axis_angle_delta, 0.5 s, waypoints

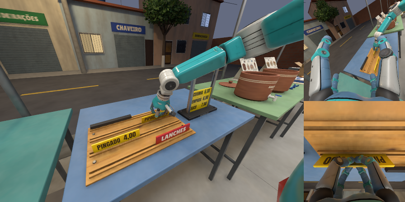R 502 -352 41, 35 -6 -93, 76 61 25, 7, tips 0 -8 122, 9 0 122, 0 12 123, -14 0 120. L 415 177 395, 46 -88 -7, -82 -46 33, 126, tips 0 73 123, 73 0 123, 0 -73 123, -73 0 123. Base. Head -37 25. Camera 151 -55 339, 73 -54 -43, -60 -80 0

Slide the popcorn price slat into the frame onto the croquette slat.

right position: -0.5 -0.1 10.7; rotation: -0.02 -0.98 0.20 0.2; gripper: 0.0; thumb: 0.0 2.4 -1.8; index: -3.4 0.0 -3.0; middle: 0.0 -3.5 -3.1; ring: 2.7 0.0 -2.0
left position: 0.0 0.0 0.0
base: 0.0 0.0 0.0
head: 0.1 0.0
